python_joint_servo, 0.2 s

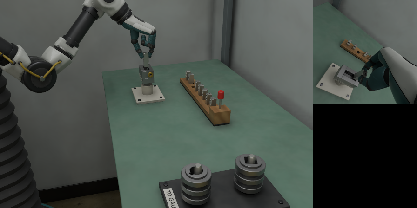R joints 34 1 100 -17 -97 20, 557 -287 159, 3 -2 -100, 89 -46 4, 3, tips 15 34 124, 16 60 125, 7 45 63, -10 43 55, -22 42 51. Torso joints 372. Base. Camera -2 -1071 452, 54 71 -45, 78 -62 -4
arm.servo_j([0.599, 0.016, 1.752, -0.289, -1.698, 0.346])
arm.gripper.move(0.003)
arm.move_thumb(0.015, 0.034, 0.124)
arm.move_index(0.016, 0.060, 0.125)
arm.move_middle(0.007, 0.045, 0.063)
arm.move_ring(-0.010, 0.043, 0.055)
arm.move_little(-0.022, 0.042, 0.051)
torso.move(0.372)
base.move(0.000, 0.000, 0.000)

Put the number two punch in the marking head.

arm.servo_j([0.590, 0.017, 1.747, -0.287, -1.686, 0.350])
arm.gripper.move(0.000)
arm.move_thumb(0.017, 0.052, 0.118)
arm.move_index(0.019, 0.042, 0.119)
arm.move_ring(-0.010, 0.043, 0.056)
base.move(0.000, 0.000, 0.001)
